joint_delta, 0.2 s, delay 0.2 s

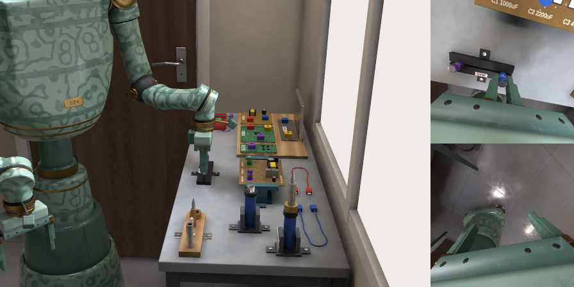R joints 18 42 -56 94 62 -84 69, 318 -261 798, 0 0 -100, 0 -100 0, 110. L joints 6 9 -2 98 54 -127 90, 368 282 870, -1 0 -100, 66 -75 -1, 17. Torso joints 476. Base. Camera 1349 -665 1501, -65 66 -38, 71 70 0

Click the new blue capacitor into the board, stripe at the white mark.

R501499500500501498501500 L596467570508609284578483 B500500500
